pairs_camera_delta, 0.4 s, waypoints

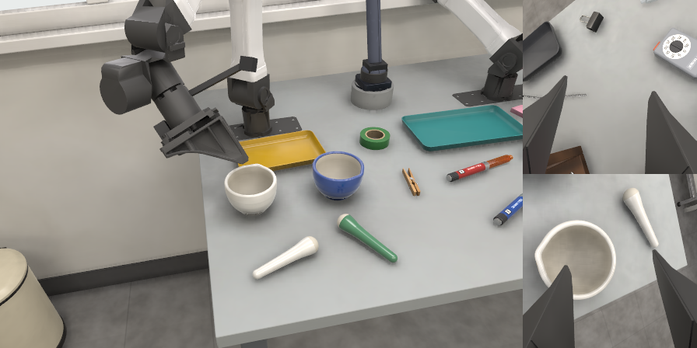R -32 -30 657, 53 84 8, 3 8 -100, 75. L 618 -159 745, 15 97 -21, -74 25 62, 75. Camera 1289, -6 -79 -60

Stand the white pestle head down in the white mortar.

R: position x=+51 y=+57 z=-74 rotation rx=+10.4 ry=-25.3 rz=+1.7
